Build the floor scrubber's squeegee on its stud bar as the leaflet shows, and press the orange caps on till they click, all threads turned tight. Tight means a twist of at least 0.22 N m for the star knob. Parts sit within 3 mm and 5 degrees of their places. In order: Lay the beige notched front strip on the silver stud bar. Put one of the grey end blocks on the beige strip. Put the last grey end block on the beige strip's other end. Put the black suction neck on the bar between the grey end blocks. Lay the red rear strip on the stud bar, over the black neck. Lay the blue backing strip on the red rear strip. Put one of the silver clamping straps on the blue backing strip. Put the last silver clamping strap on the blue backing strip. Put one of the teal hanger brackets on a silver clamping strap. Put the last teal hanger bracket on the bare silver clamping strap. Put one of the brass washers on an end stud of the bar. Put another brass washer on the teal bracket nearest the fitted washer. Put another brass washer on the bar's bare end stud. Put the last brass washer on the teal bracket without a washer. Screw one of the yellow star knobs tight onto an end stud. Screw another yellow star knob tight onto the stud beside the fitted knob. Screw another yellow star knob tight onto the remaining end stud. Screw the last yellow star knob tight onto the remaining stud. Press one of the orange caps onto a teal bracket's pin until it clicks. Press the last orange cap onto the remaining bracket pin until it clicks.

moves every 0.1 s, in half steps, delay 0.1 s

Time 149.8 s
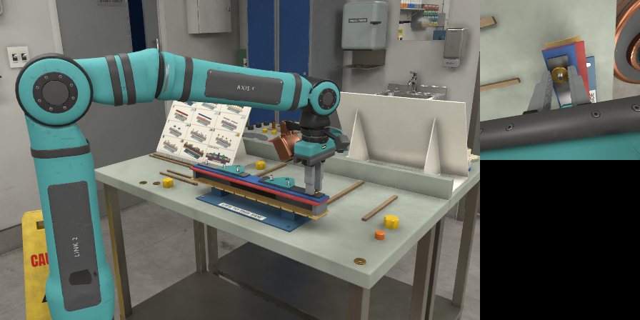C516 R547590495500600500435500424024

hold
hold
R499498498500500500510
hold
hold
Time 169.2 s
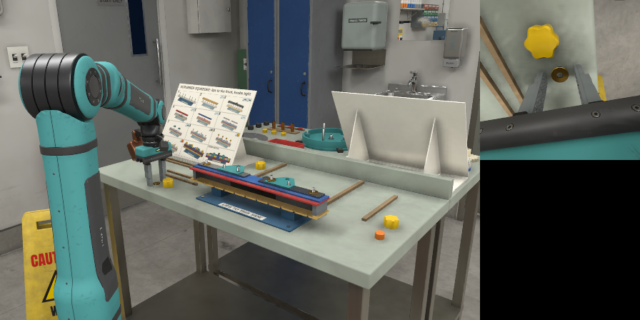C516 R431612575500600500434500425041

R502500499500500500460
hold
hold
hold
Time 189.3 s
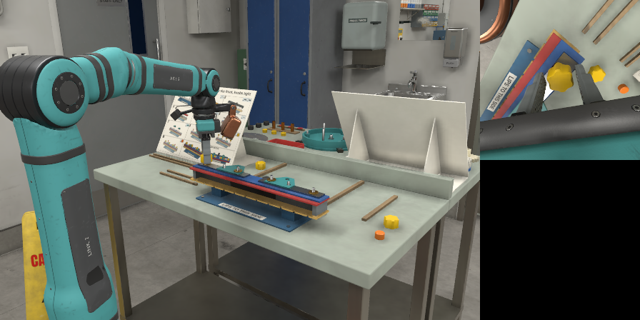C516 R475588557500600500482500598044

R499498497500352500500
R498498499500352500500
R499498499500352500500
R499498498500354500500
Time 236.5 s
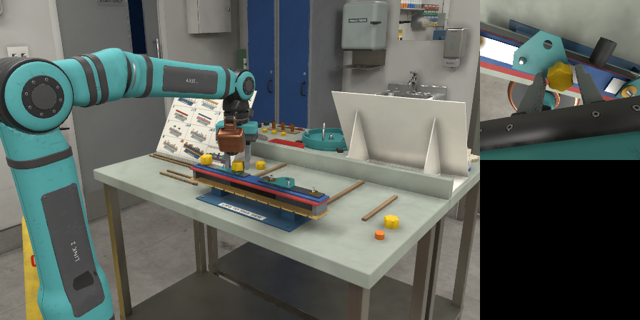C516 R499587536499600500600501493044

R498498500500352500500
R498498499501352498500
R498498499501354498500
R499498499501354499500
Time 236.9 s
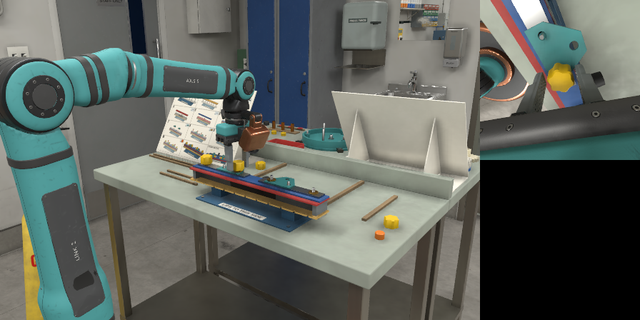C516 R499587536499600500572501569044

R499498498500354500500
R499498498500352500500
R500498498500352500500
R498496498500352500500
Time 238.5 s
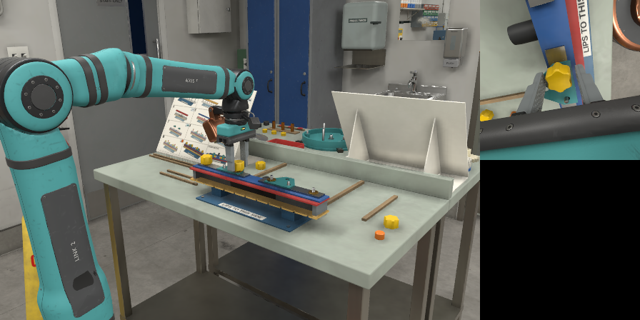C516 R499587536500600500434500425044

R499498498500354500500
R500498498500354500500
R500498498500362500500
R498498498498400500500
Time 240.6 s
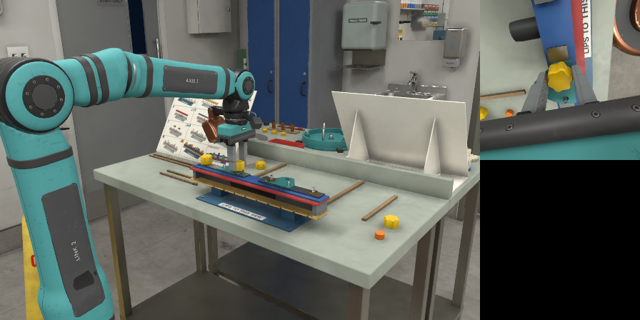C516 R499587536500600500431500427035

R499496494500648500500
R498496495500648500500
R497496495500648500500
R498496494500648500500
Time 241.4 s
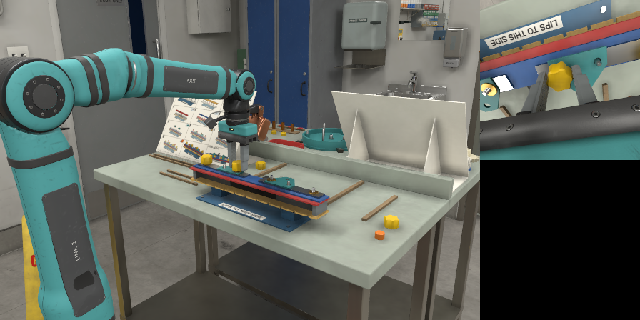C516 R500587536500600500435500576035

R496496495500648500500
R495496496500648500500
R494496496500648500500
R496496497500648500500
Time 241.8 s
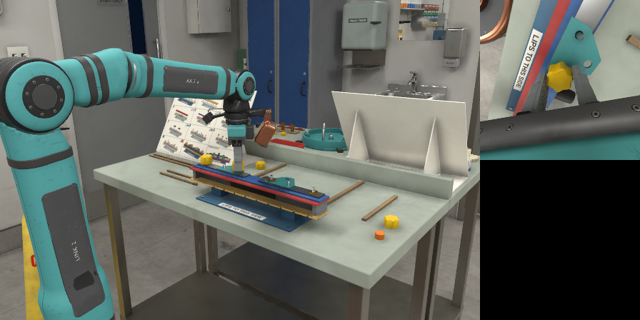C516 R500587536500600500502500600035

R495496498500646500500
R495496499500646500500
R496496498500646500500
R496496499500648500500
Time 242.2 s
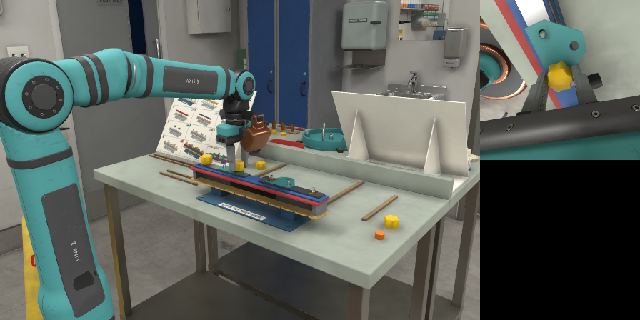C516 R500587536500600500576500565035

R496496498500648500500
R496496499500640500500
R496496500500600500500
R498496498500556500500
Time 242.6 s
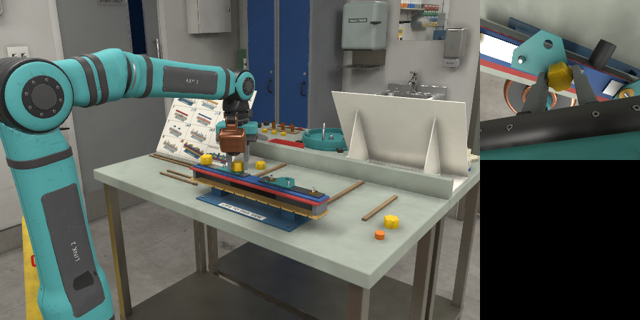C516 R499587536500600500598500478035

hold
hold
hold
hold
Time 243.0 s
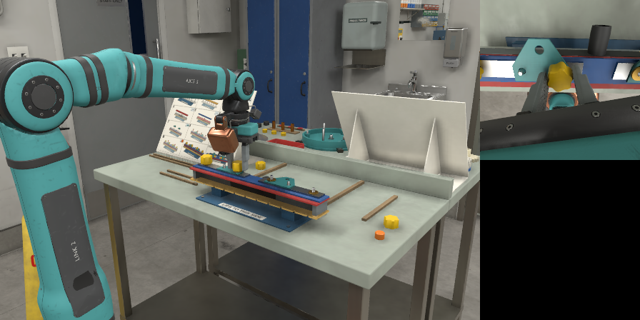C516 R499587536500600500589500455035

hold
R497494499
hold
hold
R497494499500500500510
R497494499500500500509
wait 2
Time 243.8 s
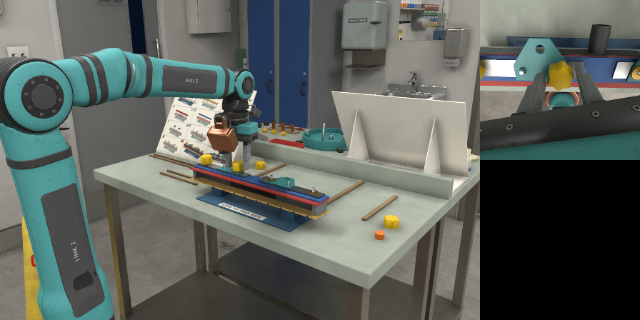C516 R499587536500600500589500455044

R499498498500476500500
R499498498500430500500
R499498498500388500500
R499498498500364500500
R500498498500356500500
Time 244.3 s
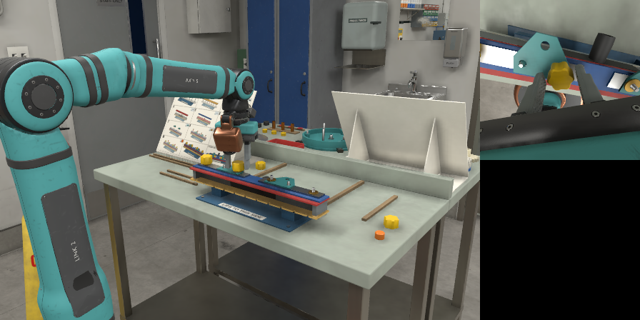C516 R499587536500600500599500483044

R498498498500354500500
R498498500500352500500
R498498499500352500500
R498498499500352500500
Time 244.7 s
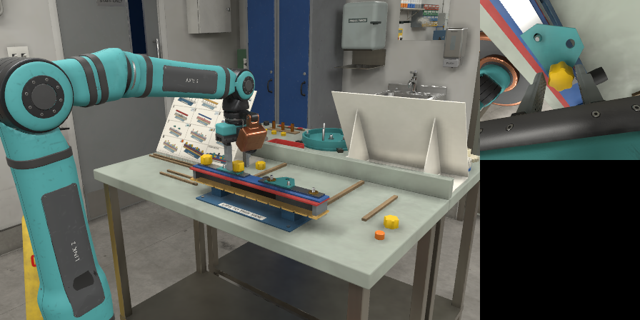C516 R499587536500600500585500552044

R499498498500352500500
R499498498500354500500
R499498498500354500500
R500496498502354500500
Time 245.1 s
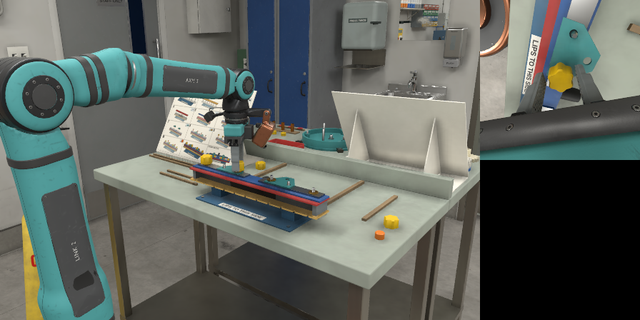C516 R499587536500600499508501600044

R498496498502352500500
R499498497502352501500
R498498499500352500500
R499498499500352500500
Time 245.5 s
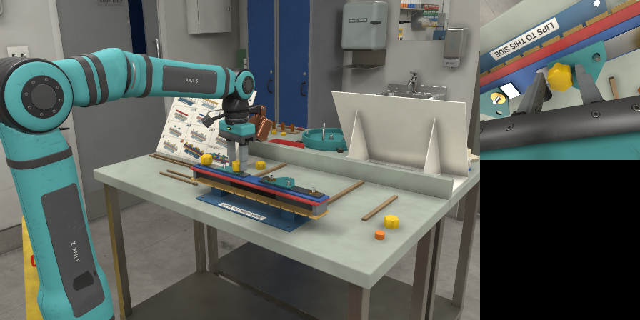C516 R499586536500600500431500573044

R499498498500354500500
R499498498500354500500
R500498498500354500500
R500498498500352500500
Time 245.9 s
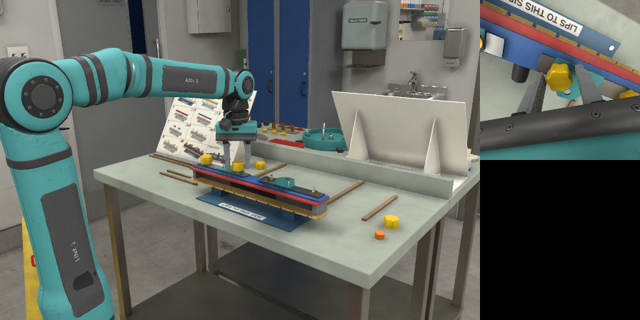C516 R499587536500600500400500498044

R499498498500352500500
R498498499500352500500
R498498499499354502500
R499498498498354501500
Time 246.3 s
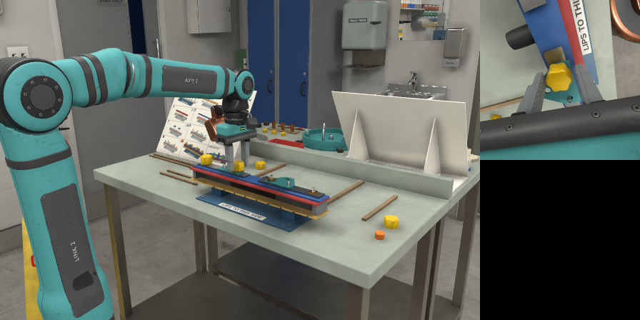C516 R499587535501600500435501424044

R499498498500352500500
R499498498500352500500
R498498498500352500500
R498498500500378500500
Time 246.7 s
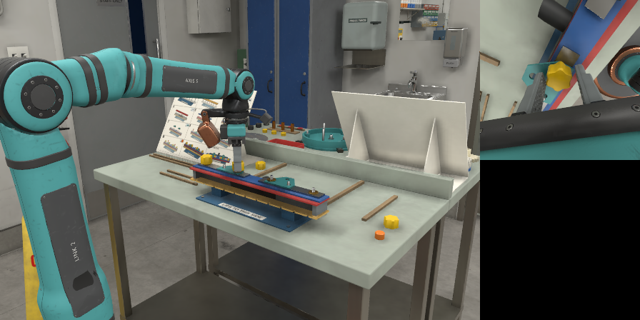C516 R499587535500600500512500401044

R498498499500422500500
hold
hold
R498498499500498500460
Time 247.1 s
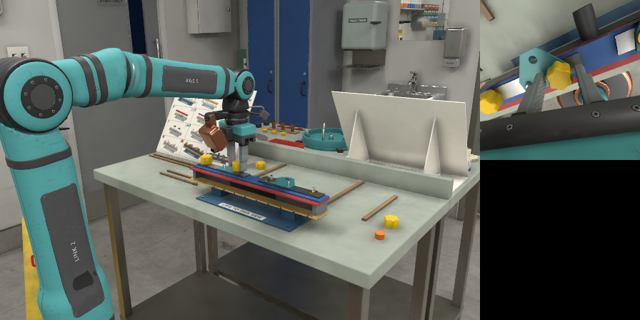C516 R499587536500600500562500421044

R498498499500500500460
R498498499500500500460
hold
R498498499500526500500
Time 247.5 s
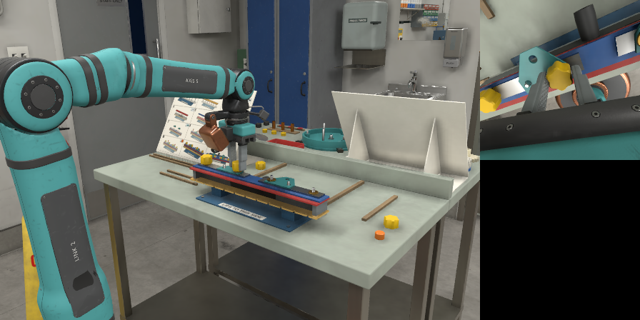C516 R499587536500600500563500422035

R498498499500570500500
R498498499500612500500
R499498497500636500500
R501498498500644500500
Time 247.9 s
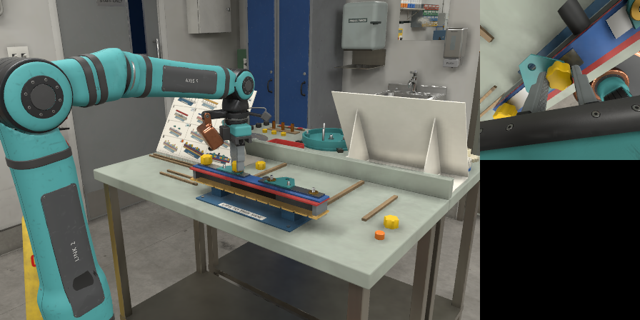C516 R499587536500600500528500404035

R500498498500646500500
R500498496500648500500
R499498496500648500500
R500498496500648500500
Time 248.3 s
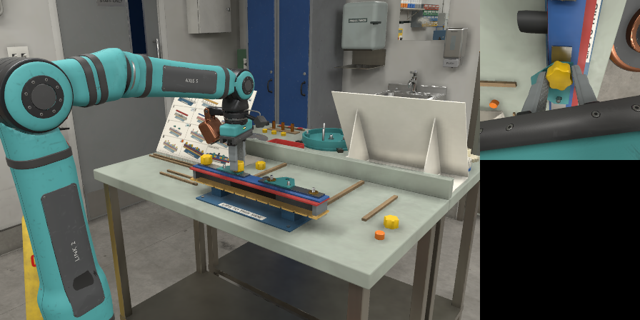C516 R499587536500600500448500415035

R499496496500648500500
R500496494500648500500
R498496495500646500500
R498496493500646500500
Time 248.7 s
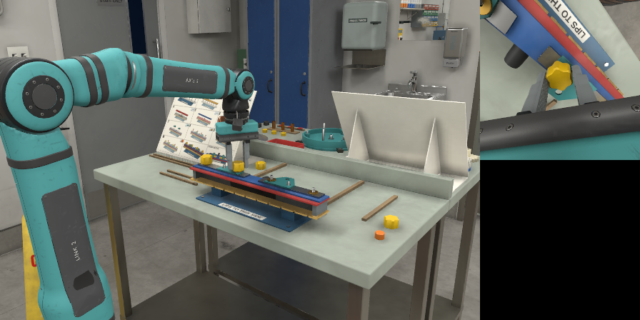C516 R499587536500600500402500482035

R496496494500646500500
R497496494500648500500
R495496493500648500500
R496496493500648500500
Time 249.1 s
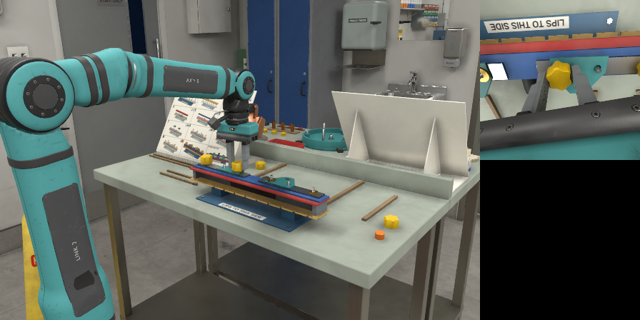C516 R500587536500600500420500560035

R495496494500648500500
R495496494500648500500
R493496495500648500500
R494496497500646500500
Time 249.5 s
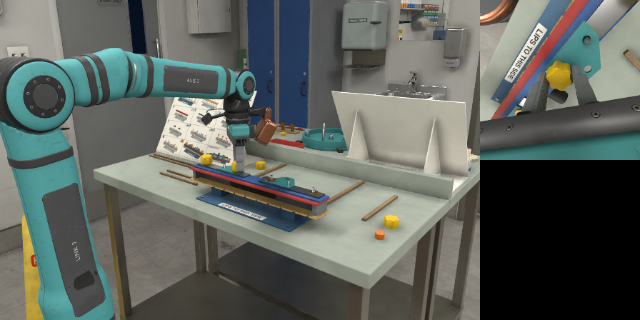C516 R500587536500600500492500600035

R494496496500646500500
R493496497500646500500
R495496498500648500500
R494496499500648500500
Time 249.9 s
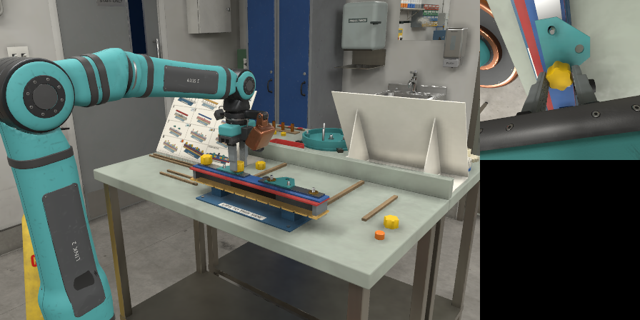C516 R500587536500600500568500573035

R496496499501648498500
R496496500501648498500
R496496499501648498500
R496496500500622498500
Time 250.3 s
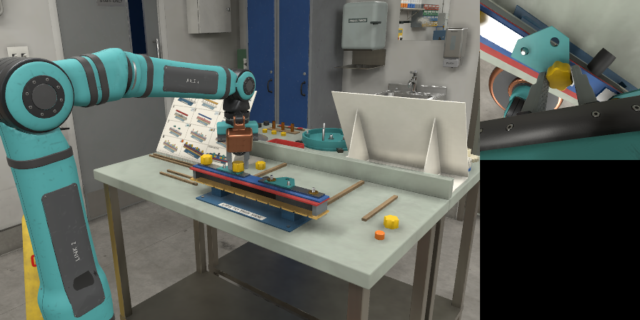C516 R499587535499600500600501498035

R498496500500578498500
hold
hold
hold
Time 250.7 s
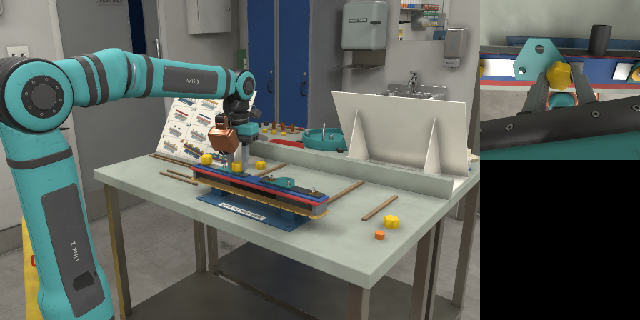C516 R499587535499600500590501456035

hold
R497496499499498498510
hold
hold
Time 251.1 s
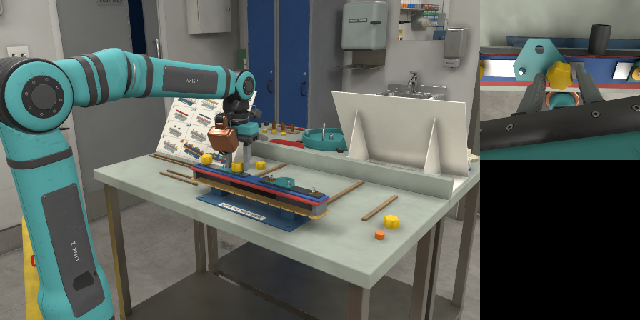C516 R499587536500600500589500455045

R499496498500500500500
R499498498500494500500
R499498498500456500500
R499498498500412500500
R499498498500378500500
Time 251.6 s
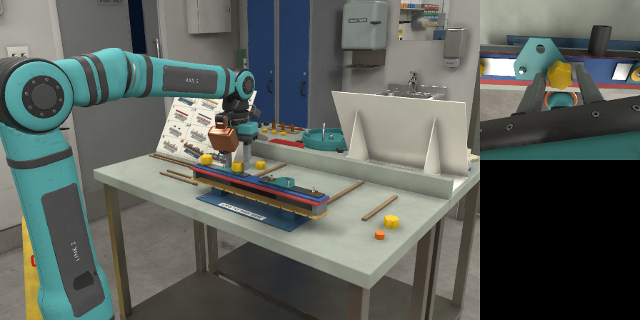C516 R499587536500600500590500457045

R499498498502364499500
R498498498502362500500
R498498500500360500500
R498498499500360500500
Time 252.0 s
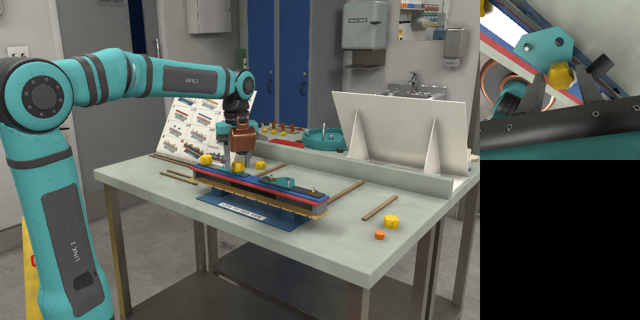C516 R499587536500600500595500530045

R500498500500360500500
R498498499500360500500
R499496498500360500500
R499498498502360499500
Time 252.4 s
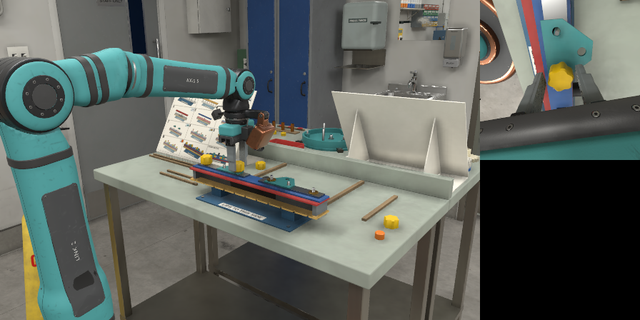C516 R499587536500600500545501589045

R499498498502360499500
R498498498502360500500
R498498498500366500500
R499498497500404500500
